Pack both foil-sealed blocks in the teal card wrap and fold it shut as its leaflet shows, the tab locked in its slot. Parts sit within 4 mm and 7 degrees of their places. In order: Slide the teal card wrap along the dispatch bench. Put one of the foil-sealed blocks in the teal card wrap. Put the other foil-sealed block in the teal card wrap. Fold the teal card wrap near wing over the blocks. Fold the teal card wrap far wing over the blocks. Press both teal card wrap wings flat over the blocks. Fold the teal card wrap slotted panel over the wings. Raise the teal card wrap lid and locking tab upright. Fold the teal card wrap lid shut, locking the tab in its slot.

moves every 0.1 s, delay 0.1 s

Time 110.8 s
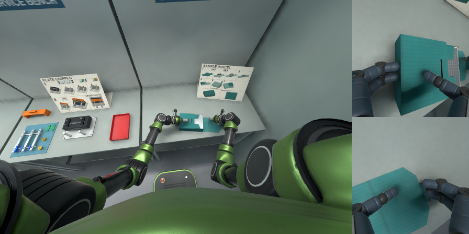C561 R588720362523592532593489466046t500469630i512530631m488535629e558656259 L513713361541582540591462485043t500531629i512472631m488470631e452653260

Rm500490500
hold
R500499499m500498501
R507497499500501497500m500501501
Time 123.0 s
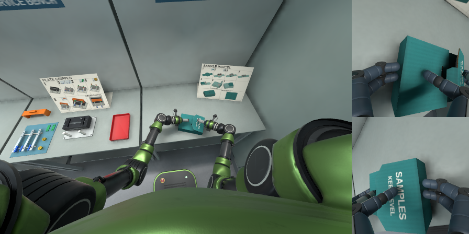C561 R552710354468579553585549479045t500468630i512530631m488530631e551656243 L514713360541582540591462485043t500532629i512473630m488470631e452653260

L495500500
L494500500i500498501m500499500
L494500501
Rt500501500 L493500501i500498501
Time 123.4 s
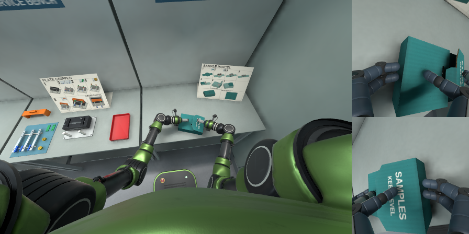C561 R552710354469580552585547478045t500468630i512530631m488530631e551656243 L513713361541582540591462485043t500532630i512472630m488471631e451653260

L493500501t500498500
L493500501i500499500
Lt500497500
Rm500499500
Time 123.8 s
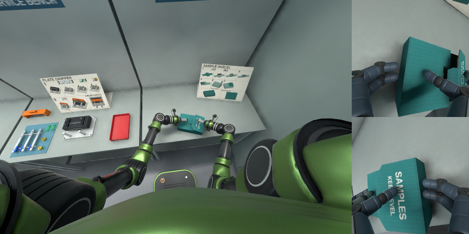C561 R552710354470580552585547478045t500468630i512530631m488530631e551656243 L511713361541582540591461485045t500533630i512471631m488470631e451653260

hold
hold
Rt500501500
R499500500 L498501500
L496501500
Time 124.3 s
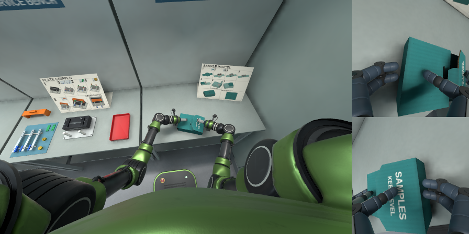C561 R552710354470580552585547478044t500469630i512530631m488530631e551656243 L510713361541582540591461485044t500532630i512470631m488470631e451653260

Rt500501500m500498500 Lt500497500
hold
Lt500497499
hold
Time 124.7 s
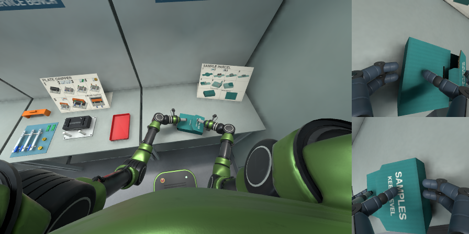C561 R552710354470580552585547477044t500469630i512530631m488530631e551656243 L510713361541582540591461485044t500531630i512470631m488470631e450653260

hold
hold
hold
R499501499500501499500
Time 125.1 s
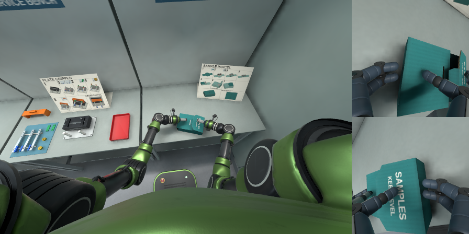C561 R552710354470580552585547477044t500469630i512530631m488530631e551656243 L510713361541582540591461485043t500530629i512470631m488470631e450653260

R499501499499502497500 Lt500499500
R498502499
R498503499499501497500
R498503499499501498500
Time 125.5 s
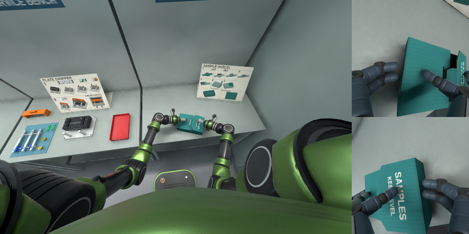C561 R552710354472581552586545476044t500469630i512530631m488530631e551656242 L510713361541582540591461485043t500530629i512470631m488470631e450653260

R499503499
hold
Rm500499499 Lt500499500
Lt500500501
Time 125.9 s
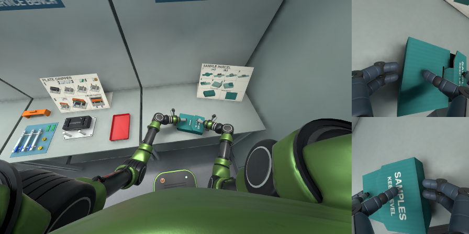C561 R552711354474582552586544475044t500469630i512530631m488530631e551656242 L510713361541582540591462485043t500530629i512470631m488470631e451653260

Lt500500501
Lt500499500
Rm500499500 Lt500500499
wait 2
R499501499
L501499499
Lt500500501
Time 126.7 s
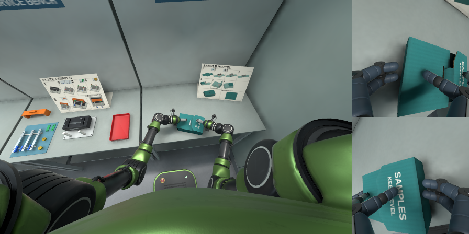C561 R552711354474582552586544475044t500469629i512530631m488530630e551656242 L509713361541582540591462485044t500531629i512470631m488470631e451653260

L502499499
hold
Rm500499501
L500500499
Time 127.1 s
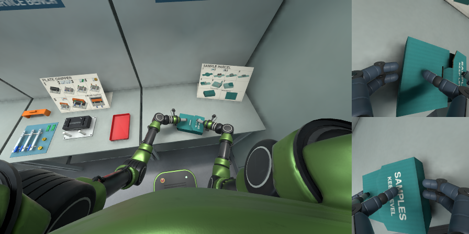C561 R552711354474581552586544475044t500469629i512530631m488530630e551656242 L510713361541582540591462485043t500531630i512470631m488470631e451653260

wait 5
Lt500501500
L500501499
Rm500499499
hold
hold
L501500499
R499501499 L502500499
L503500498
Rm500498500 L503500498
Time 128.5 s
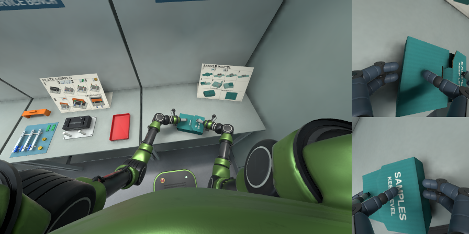C561 R552711354474581552586544475044t500469629i512530631m488530631e551656242 L511713361541582540591461485044t500531629i512470631m488470631e451653260

L504500498
hold
L504500499
L503500499
